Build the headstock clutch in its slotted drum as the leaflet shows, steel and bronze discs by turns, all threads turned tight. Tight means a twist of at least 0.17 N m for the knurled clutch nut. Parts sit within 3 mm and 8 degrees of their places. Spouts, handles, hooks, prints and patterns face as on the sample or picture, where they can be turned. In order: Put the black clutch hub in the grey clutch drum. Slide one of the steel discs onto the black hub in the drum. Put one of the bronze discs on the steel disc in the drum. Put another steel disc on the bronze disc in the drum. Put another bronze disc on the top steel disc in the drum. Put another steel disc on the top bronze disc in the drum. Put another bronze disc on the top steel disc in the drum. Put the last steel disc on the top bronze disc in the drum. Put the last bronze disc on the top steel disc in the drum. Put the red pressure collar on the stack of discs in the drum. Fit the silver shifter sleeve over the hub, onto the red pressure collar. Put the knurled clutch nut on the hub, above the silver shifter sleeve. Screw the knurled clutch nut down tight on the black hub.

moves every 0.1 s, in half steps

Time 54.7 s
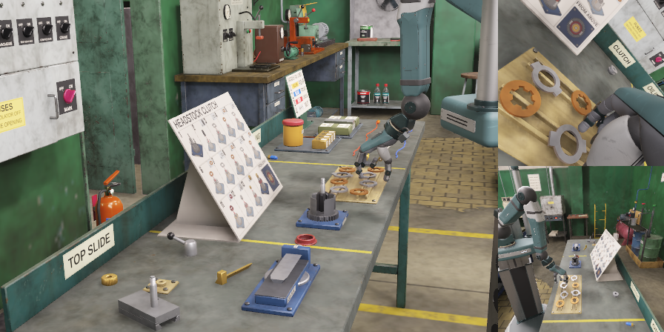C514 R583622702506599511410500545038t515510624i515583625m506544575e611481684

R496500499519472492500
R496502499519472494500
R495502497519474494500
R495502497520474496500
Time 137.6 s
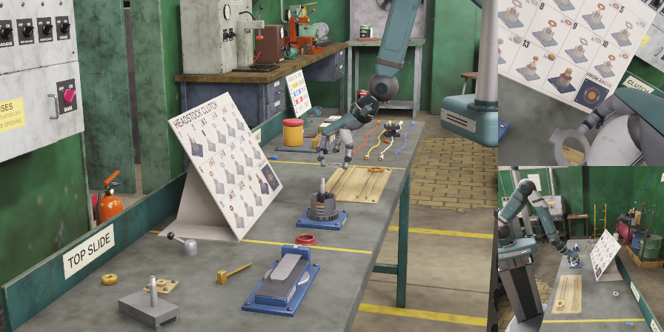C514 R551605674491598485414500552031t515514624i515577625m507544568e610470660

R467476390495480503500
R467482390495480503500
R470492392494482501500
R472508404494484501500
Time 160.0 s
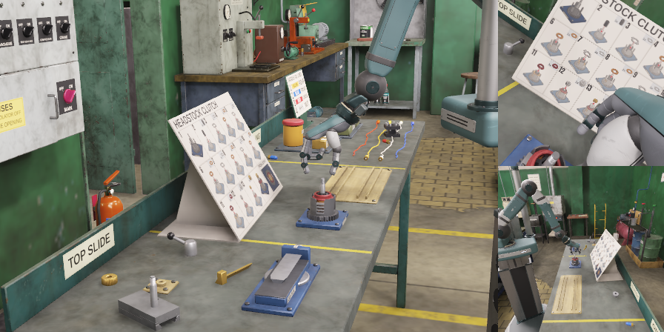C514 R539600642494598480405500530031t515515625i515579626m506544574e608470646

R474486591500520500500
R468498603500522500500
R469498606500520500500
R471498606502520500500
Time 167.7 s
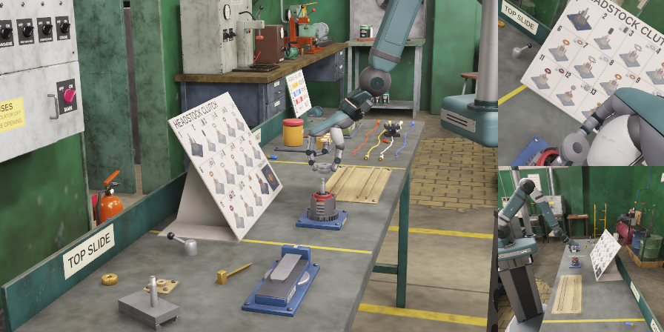C514 R541597639494598480404500527019t515522624i515567625m506544566e611467644

hold
R499510496504494497500
R497518495505490497500
R495522497504492499500
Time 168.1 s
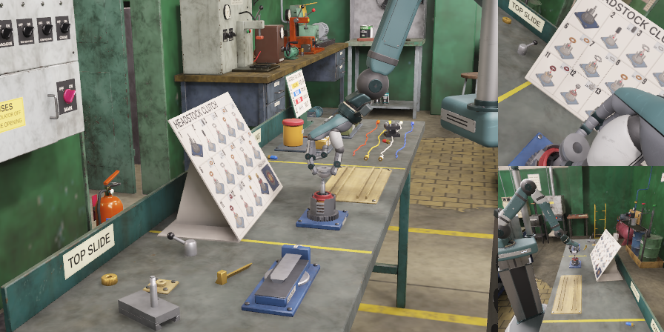C514 R540600638497598483403501523019t515522624i515567625m506544566e609469644

R498524498
R502526500
R502530502
R500530502500500500500
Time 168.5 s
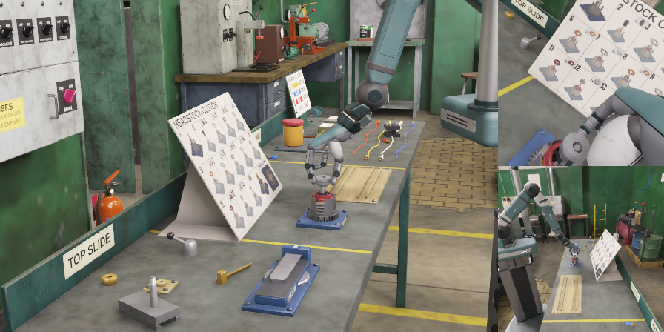C514 R540605638497598483403500523019t515522624i515567625m506544566e605473644

R502530500
R502518500
hold
hold
hold
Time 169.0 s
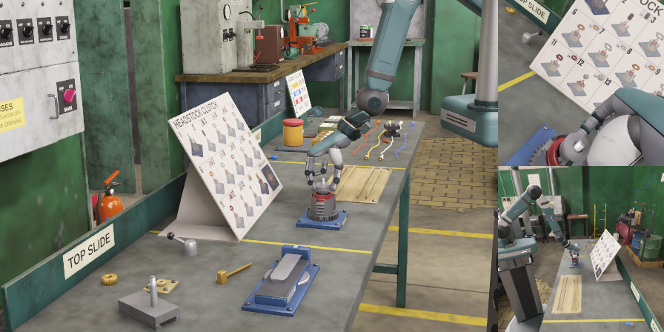C514 R540609638497598483403501523018t515522624i515567625m506544566e602476644

hold
Rt500503500i500497500
Rt500501500i500500501
Rt500498500i500502500
R500500500t500495500i500504500
Rt500493500i500508499m500500502
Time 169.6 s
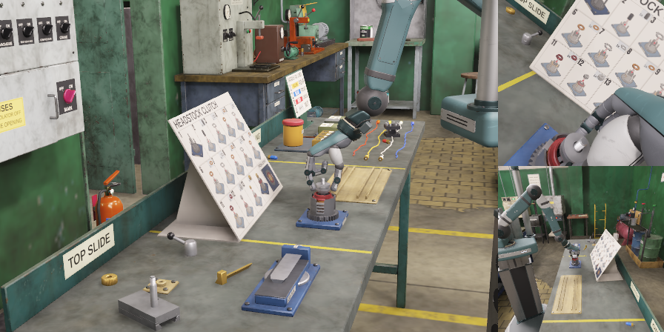C514 R540609638497598483403501523023t515519624i515571626m506544566e602476644

Rt500496500m500500505
Rt500499500i500504499m500500506
Ri500501500m500500505
R500488500m500500503
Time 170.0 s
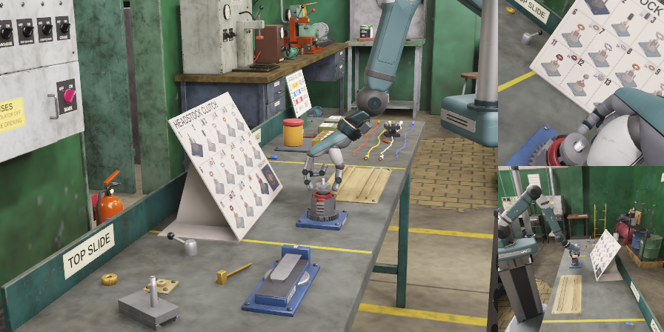C514 R540609638497598483403501523028t515517624i515577625m506544573e602476644

R500468500m500500502
R498450509500502500500
R492442522500506500500
R482444541498512500500
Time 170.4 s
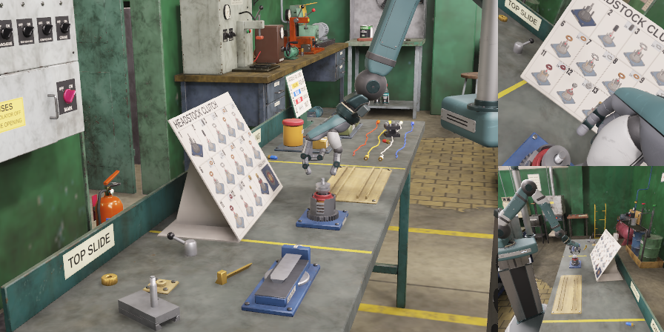C514 R539600640496598483403500525028t515517624i515577625m506544574e609469645

R472454561498516500500
R468464574498518500500
R468470574498518500500
R474474564498516500500
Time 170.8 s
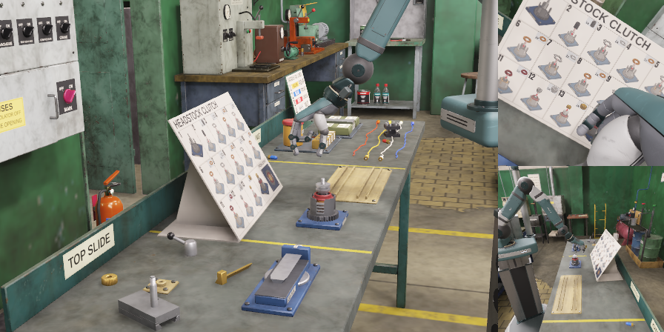C514 R532590656493598482408501538028t515517624i515577625m506544574e612467650

R481478549498512502500
R488486531500508502500
R495494515
hold
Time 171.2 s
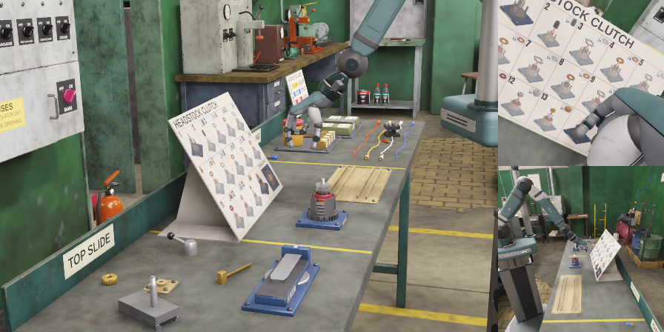C514 R529588661492598481409500542028t515517624i515577625m506544574e613466653

R500500502500500500500
hold
B499500498
B495500492
B489500483
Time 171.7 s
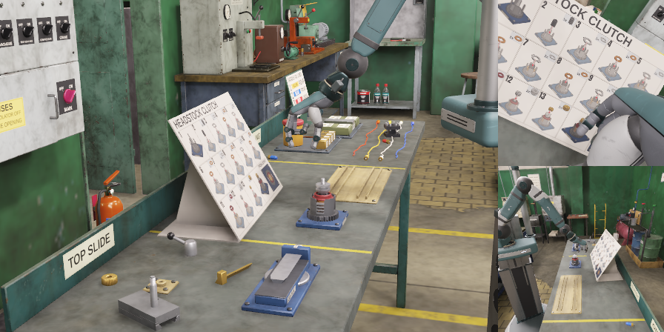C514 R530588662491598481410500544028t515517624i515577625m506544574e613466653

B482500474
B477501466
R502500500 B472501458
B467501451
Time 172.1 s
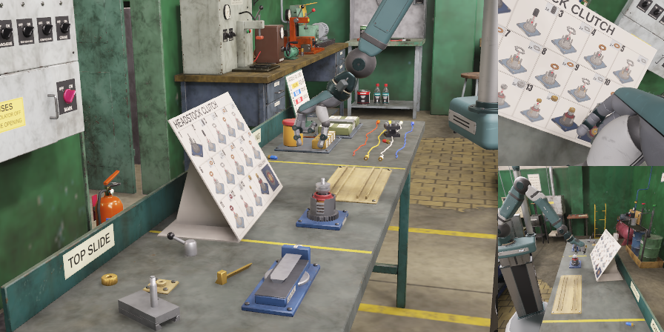C514 R536588667489598483416500554028t515517624i515577625m506544574e617466649

B463502445
B459502437
R500500502 B455503433
B451503428
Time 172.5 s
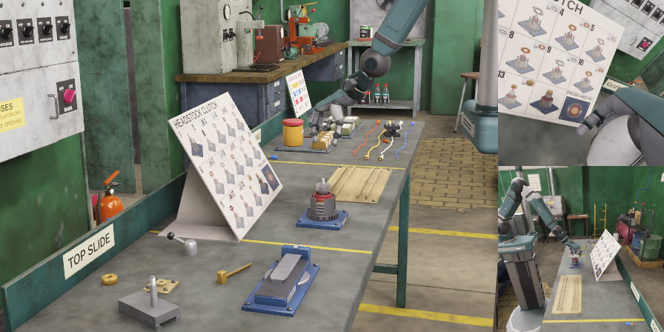C514 R547588674486598485428500569028t515517624i515577625m506544574e622466640

B449504425
B447504422
B447504421
B446504421
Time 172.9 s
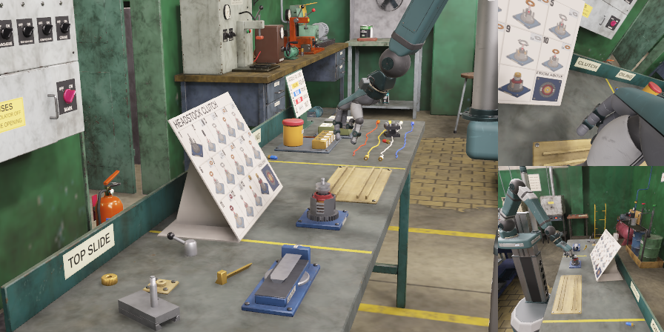C514 R562588678483598489447500585028t515517624i515577625m506544574e627466628

B446504420
B446504421
B447504422
B450504426
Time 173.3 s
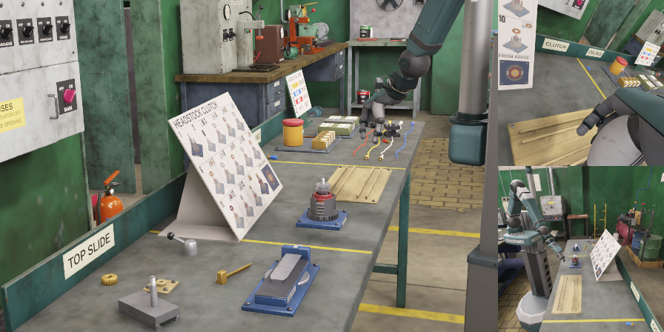C514 R577588679481598493469500595028t515517624i515577625m506544574e628466614

B453504430
B456503435
B459503441
B463503447
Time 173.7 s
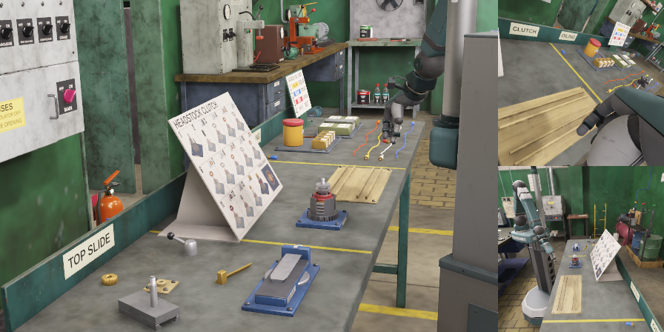C514 R590588677480598497488500599028t515517624i515577625m506544574e627466603

B468502454
B473502462
R500500500 B478502469
B484501477
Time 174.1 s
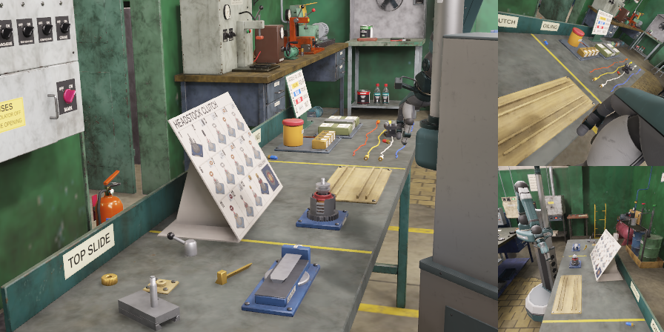C514 R596588674480598499499500600028t515517624i515577625m506544574e625466596

B490501486
R500500500 B496501492
B499501499
B500501506
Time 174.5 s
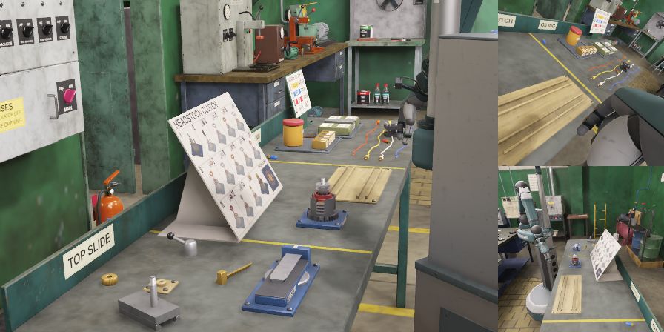C514 R596588673480598500501500600028t515517624i515577625m506544574e624466594

B500501514
B501501523
R498500500 B500501530
B500501537
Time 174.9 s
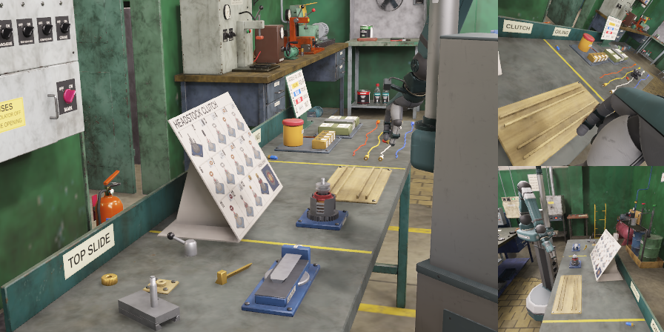C514 R585588671480598498493500600028t515517624i515577625m506544574e620466594

B500501544
B500501551
B500501556
B500501561
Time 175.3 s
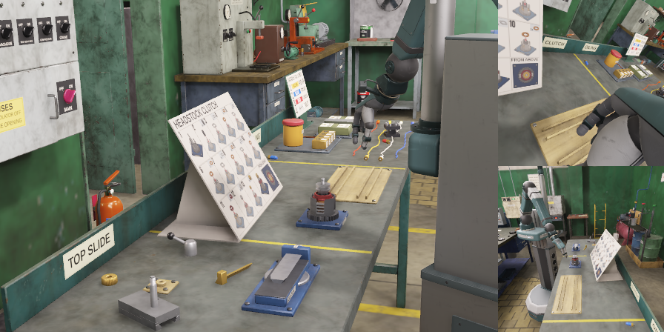C514 R564588663480598495477500597028t515517624i515577625m506544574e611466593

B499501566
R498500498 B499501571
B499501575
B500501577
